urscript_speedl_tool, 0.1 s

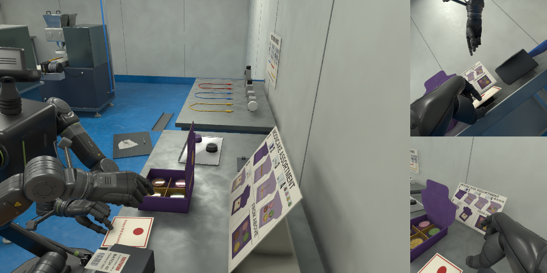R -169 444 595, 22 85 47, 94 -31 11, 48, tips 15 4 125, 15 90 126, 6 44 74, -10 41 66, -21 39 60. L -289 630 683, 76 62 -21, -60 78 17, 7, tips 15 -31 125, 15 -62 126, 6 -43 75, -10 -40 66, -22 -39 59. Base. Camera 656, 1 42 91, 100 -2 0

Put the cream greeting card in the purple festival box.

speedl(in_tool([0.000, 0.000, 0.000, 0.00, 0.00, 0.00]), a=5) # right
rq_move(127) # right
set_thumb([0.000, 0.000, 0.000]) # right
set_index([0.000, 0.000, 0.000]) # right
set_middle([0.000, 0.000, 0.000]) # right
set_ring([0.000, 0.000, 0.000]) # right
set_little([0.000, 0.000, 0.000]) # right
speedl(in_tool([0.002, -0.022, 0.040, 0.00, 0.00, 0.00]), a=5) # left
rq_move(238) # left
set_thumb([0.000, 0.000, 0.000]) # left
set_index([0.000, 0.000, 0.000]) # left
set_middle([0.000, 0.000, 0.000]) # left
set_ring([0.000, 0.000, 0.000]) # left
set_little([0.000, 0.000, 0.000]) # left
set_base([0.000, 0.000, 0.00])
